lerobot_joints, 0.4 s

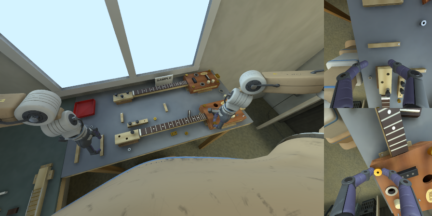R joints 71 66 -101 117 -67 -19 161, 264 -386 66, 0 0 -100, 92 -40 0, 14, tips 0 -16 146, 0 15 146. L joints 88 37 -114 120 -68 -14 -9, 296 250 102, 0 0 -100, 100 0 0, 47, tips 0 32 146, 0 -32 146. Torso joints 651. Base. Head -14 57. Camera 83 -19 646, 52 -13 -84, -25 -97 0
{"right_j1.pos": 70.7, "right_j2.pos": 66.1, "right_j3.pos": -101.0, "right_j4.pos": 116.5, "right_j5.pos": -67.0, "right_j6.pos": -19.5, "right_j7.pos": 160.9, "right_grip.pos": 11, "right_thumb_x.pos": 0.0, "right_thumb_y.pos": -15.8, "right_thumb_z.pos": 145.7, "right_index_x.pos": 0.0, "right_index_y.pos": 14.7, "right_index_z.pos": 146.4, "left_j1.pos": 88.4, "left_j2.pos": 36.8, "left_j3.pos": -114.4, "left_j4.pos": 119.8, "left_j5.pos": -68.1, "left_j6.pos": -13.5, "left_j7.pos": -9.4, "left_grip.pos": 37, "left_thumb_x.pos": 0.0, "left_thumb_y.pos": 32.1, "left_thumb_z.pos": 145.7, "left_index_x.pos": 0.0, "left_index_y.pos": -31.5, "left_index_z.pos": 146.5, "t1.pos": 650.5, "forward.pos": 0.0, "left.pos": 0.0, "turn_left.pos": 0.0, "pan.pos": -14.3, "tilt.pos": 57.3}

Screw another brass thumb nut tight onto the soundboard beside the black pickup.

{"right_j1.pos": 70.8, "right_j2.pos": 66.2, "right_j3.pos": -101.3, "right_j4.pos": 116.8, "right_j5.pos": -66.5, "right_j6.pos": -19.9, "right_j7.pos": 136.8, "right_grip.pos": 18, "right_thumb_x.pos": 0.0, "right_thumb_y.pos": -18.8, "right_thumb_z.pos": 145.7, "right_index_x.pos": 0.0, "right_index_y.pos": 19.2, "right_index_z.pos": 146.7, "left_j1.pos": 88.4, "left_j2.pos": 36.8, "left_j3.pos": -114.4, "left_j4.pos": 119.8, "left_j5.pos": -68.1, "left_j6.pos": -13.5, "left_j7.pos": -9.4, "left_grip.pos": 38, "left_thumb_x.pos": 0.0, "left_thumb_y.pos": 32.5, "left_thumb_z.pos": 145.4, "left_index_x.pos": 0.0, "left_index_y.pos": -32.3, "left_index_z.pos": 146.4, "t1.pos": 650.5, "forward.pos": 0.1, "left.pos": 0.0, "turn_left.pos": 0.0, "pan.pos": -14.3, "tilt.pos": 57.3}
